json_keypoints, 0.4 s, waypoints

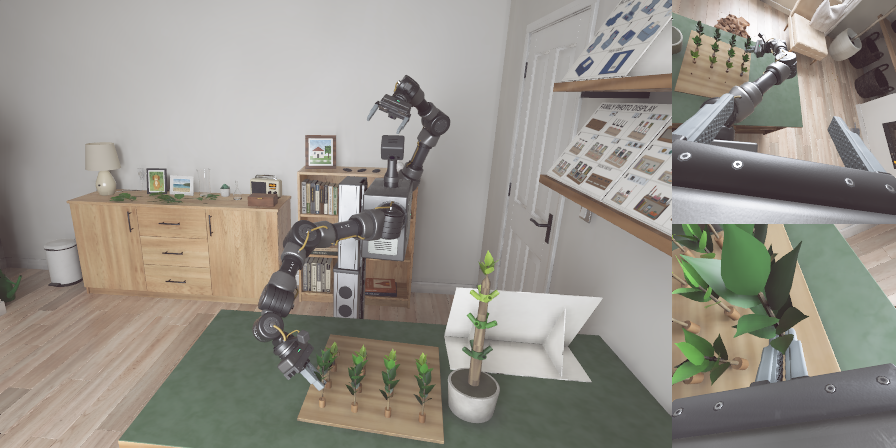R -39 -826 881, 72 -5 -69, -7 -100 -1, 5. L 29 -176 1532, -32 -74 -59, -93 13 35, 110. Base. Camera 211 -1751 1627, -21 93 -29, 97 23 1
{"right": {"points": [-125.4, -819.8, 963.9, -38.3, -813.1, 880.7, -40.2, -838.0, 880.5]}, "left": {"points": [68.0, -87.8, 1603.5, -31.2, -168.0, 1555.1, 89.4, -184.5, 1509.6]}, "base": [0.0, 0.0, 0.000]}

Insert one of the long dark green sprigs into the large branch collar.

{"right": {"points": [-60.0, -827.6, 1082.8, 11.9, -798.0, 990.9, 9.0, -816.8, 984.7]}, "left": {"points": [68.2, -87.1, 1603.6, -31.0, -167.4, 1555.3, 89.7, -183.9, 1509.8]}}
